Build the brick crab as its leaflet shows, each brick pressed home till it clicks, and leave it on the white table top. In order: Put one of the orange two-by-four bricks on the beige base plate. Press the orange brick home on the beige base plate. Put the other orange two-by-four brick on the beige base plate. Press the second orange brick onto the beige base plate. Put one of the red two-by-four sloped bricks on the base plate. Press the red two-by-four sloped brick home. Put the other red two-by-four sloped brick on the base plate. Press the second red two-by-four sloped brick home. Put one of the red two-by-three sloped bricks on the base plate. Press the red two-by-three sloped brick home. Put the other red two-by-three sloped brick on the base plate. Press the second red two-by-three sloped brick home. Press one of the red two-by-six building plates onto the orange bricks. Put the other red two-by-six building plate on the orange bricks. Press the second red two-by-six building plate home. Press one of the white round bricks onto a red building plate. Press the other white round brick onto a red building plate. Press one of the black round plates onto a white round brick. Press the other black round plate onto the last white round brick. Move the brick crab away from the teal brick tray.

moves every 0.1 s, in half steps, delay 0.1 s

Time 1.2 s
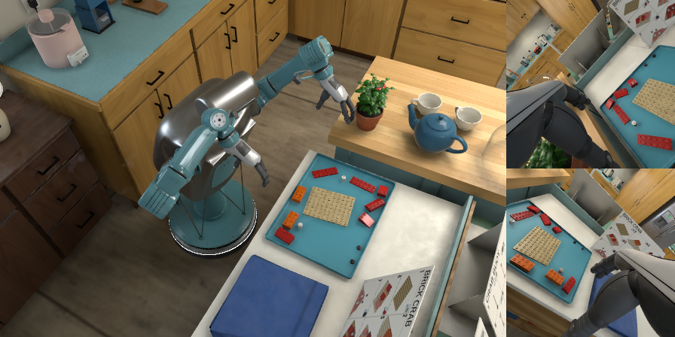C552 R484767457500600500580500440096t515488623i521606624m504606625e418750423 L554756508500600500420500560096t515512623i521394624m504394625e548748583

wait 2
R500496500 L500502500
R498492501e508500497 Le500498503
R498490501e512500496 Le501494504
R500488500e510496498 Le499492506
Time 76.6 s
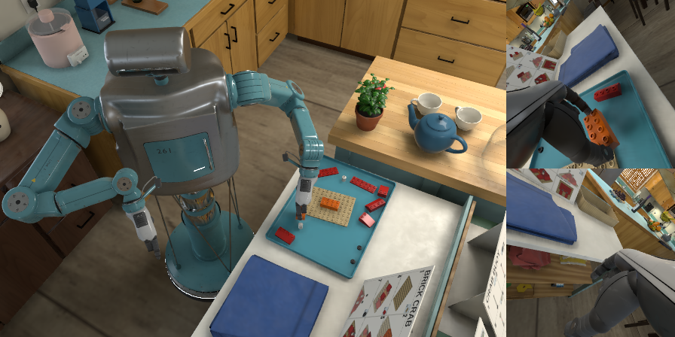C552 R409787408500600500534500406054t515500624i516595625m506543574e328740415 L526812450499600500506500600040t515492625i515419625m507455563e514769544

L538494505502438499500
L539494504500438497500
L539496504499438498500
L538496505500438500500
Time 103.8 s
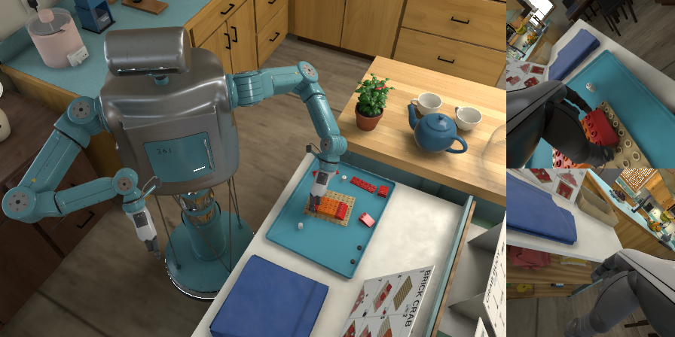C552 R409787408500600500534500406054t515500624i516595625m506543574e328740415 L539817462500600499539501592046t515494624i515411625m506456564e529750548

L488478479m500502507e498516490
L480488461m500500506e516512477
L475496454m500499505e521512471
L477500457e520512469
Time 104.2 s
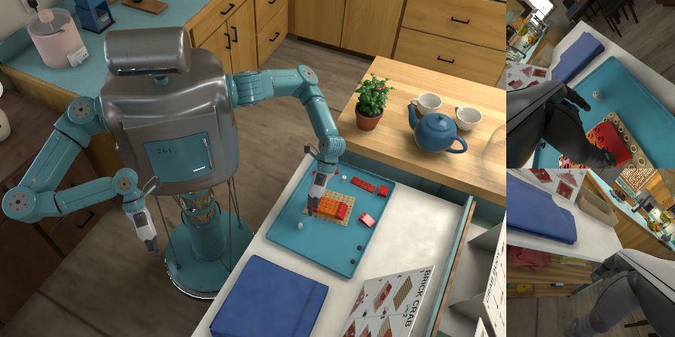C552 R409787408500600500534500406054t515500624i516595625m506543574e328740415 L535814455500600499538501592053t515499624i515406625m506457572e531753545

L486508473502500499500e513510476
L495516489
L499518498
L500518503
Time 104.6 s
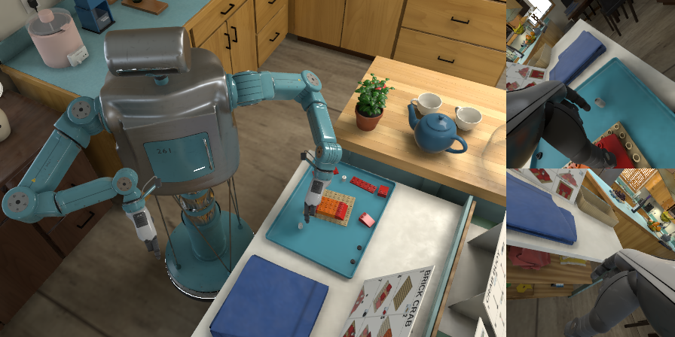C552 R409786408500600500534500406054t515500624i516595625m506543574e328740415 L534816452500600500538500592054t515500624i515406625m506456574e533755541

L499518506
L500524507
hold
hold
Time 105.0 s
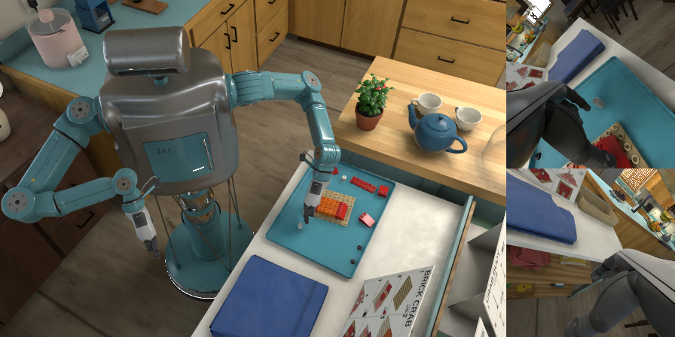C552 R408787408501600500534500406054t515500624i516595625m506543574e328740415 L533817452502600502538498592054t514501624i515406625m506456574e533755541

L503514505t501498500
L502506503t501498501
L501498502
L500490500
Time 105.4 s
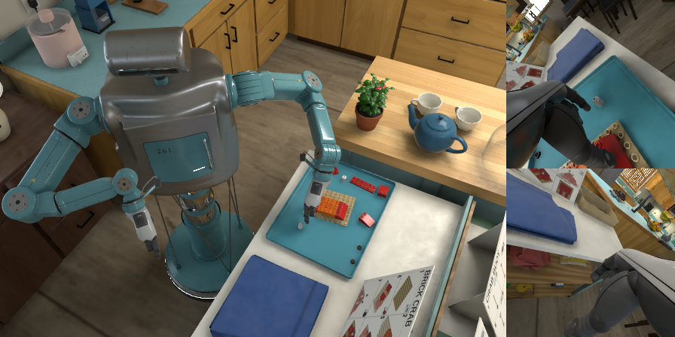C552 R409787408500600500534500406054t515500624i516595625m506543574e328740415 L534817452501600502538498592053t515499625i515406625m506456574e533755541

L502482499
L500480500t500501500
L500488500
hold
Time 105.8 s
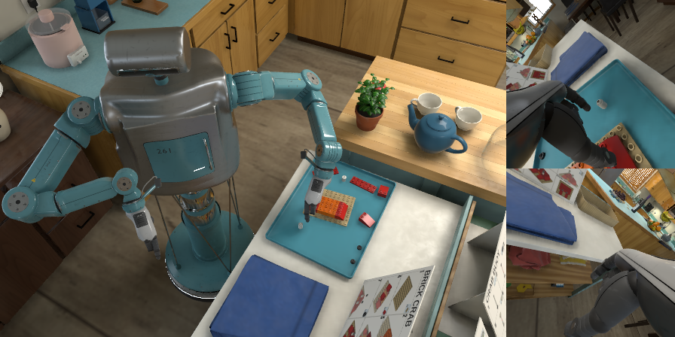C552 R409786408500600500534500406054t515500624i516595625m506543574e328740415 L534813452500600500538499592053t515499625i515406625m506456574e533754542

hold
L506486501500498500500t500500499i501504500
L513476505501492502500t500494499i501509500
L535482515501474502500t500490500i500513500
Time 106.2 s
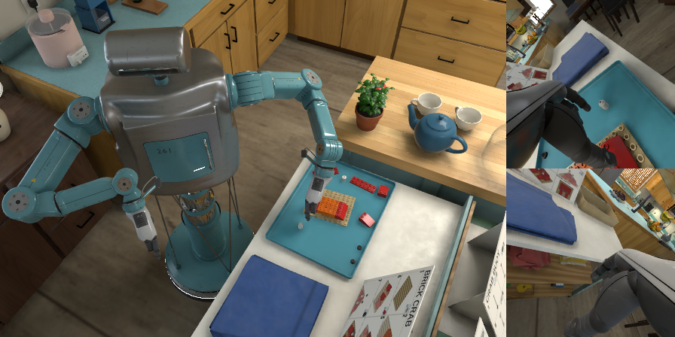C552 R409786408500600500534500406054t515500624i516595625m506543574e328740415 L535811452500600500536500593049t515498624i515411625m506456574e533753543

L559494525504456502500t500488500i500512500
L575500530507446503500t500489500i500506500
L583500532507442503500t500497500i500504500
L585500533506440501500t500498500
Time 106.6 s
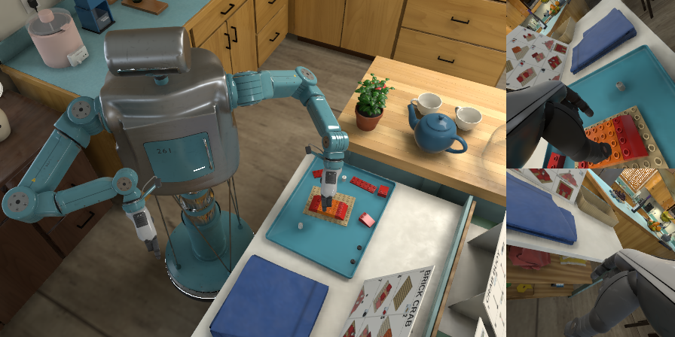C552 R409786408500600500534500406054t515500624i516595625m506543574e328740415 L549810458497600504500496600032t515486624i515421625m506456574e528754547

L586500535506438501500i500503500
L586500535506438501500t501490499i501511499m500500498
L585500533507440503500t500499500i500501500m500500501
L586500532508440501500t499500500i500497500m500500501
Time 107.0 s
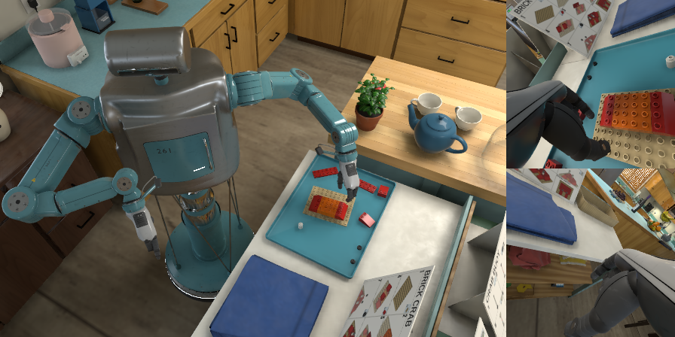C552 R409786408500600500534500406054t515500624i516595625m506543574e328740415 L567810466493600506457492590023t516481624i516429625m506456573e526757547

L586500532508438501500t499503500
L585498533507438500500
L585498533507440500500
L577500529506446501500
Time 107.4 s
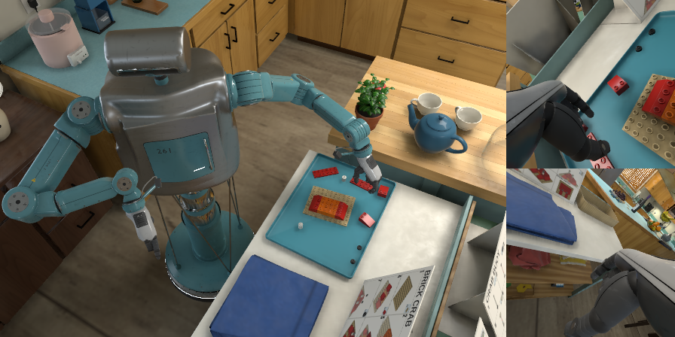C552 R408786408500600500534500406054t515500624i516595625m506543574e328740415 L585810473488599507422487561029t515484624i515423625m506456574e528759542

L564502526506454501500
L540512516504472499500
L518520505502488499500
L503516500
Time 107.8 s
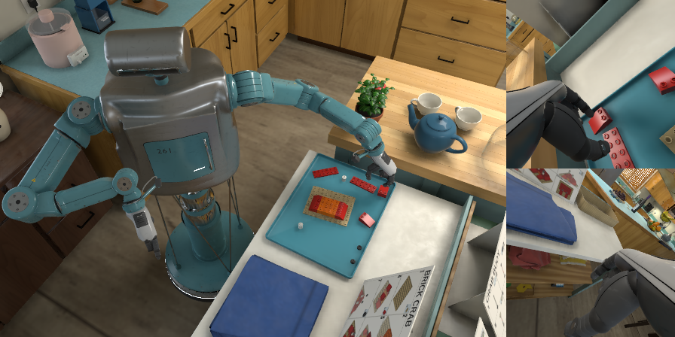C552 R409787408500600500534500406054t515500624i516595625m506543574e328740415 L595812476486599506410485542029t515484624i515423625m506456574e531760538

L500506500
L500502500
hold
hold
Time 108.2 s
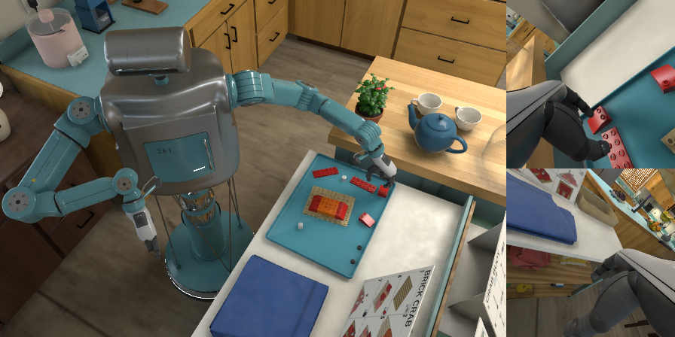C552 R409787408500600500534500406054t515500624i516595625m506543574e328740415 L595813476486599506410485542029t515484624i515423625m506456574e531761538

L497508500
L494516499502502499500
L497518500
L499514498
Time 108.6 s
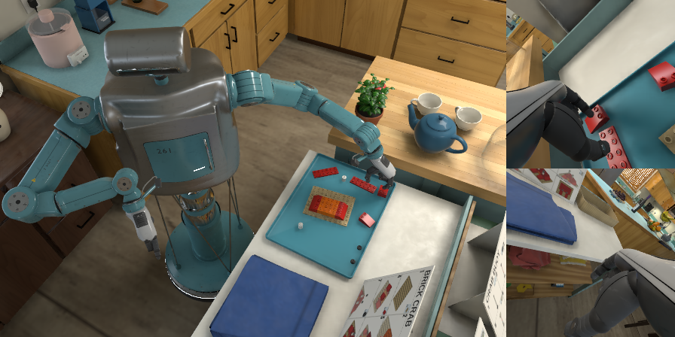C552 R409787408500600500534500406054t515500624i516595625m506543574e328740415 L594815476487599507411485542029t515484624i515423625m506456574e530761537

L493508490
L485504482
L478500476
L476500473
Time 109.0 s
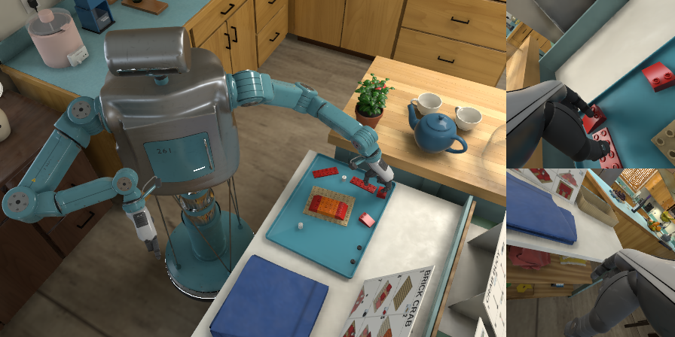C552 R409787408500600500534500406054t515500624i516595625m506543574e328740415 L591816473487599507411485542029t515484624i515423625m506456574e530763536

L478500472
L478500472
L479500473
L477502474
